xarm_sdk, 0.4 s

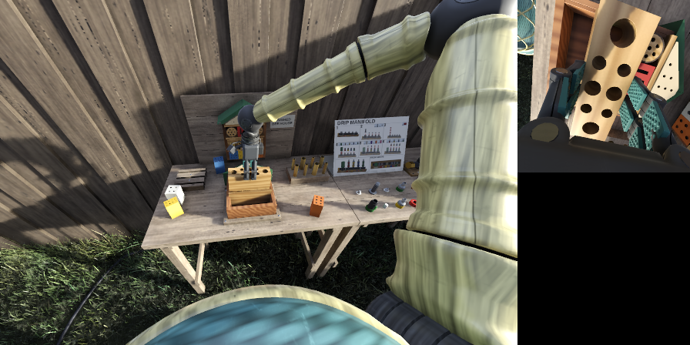R 667 -131 186, 1 5 -100, 99 -15 0, 56. Base. Camera 131 -23 669, 72 -20 -67, -27 -96 0
arm.set_servo_cartesian([667.0, -130.8, 185.7, 179.9, -3.1, 81.3])
arm.set_gripper_position(428)
base.move(0.0, 0.0, 0.0)

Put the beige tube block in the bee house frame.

arm.set_servo_cartesian([667.3, -131.1, 176.7, 179.9, -3.2, 81.3])
arm.set_gripper_position(323)
base.move(0.1, 0.0, 0.0)
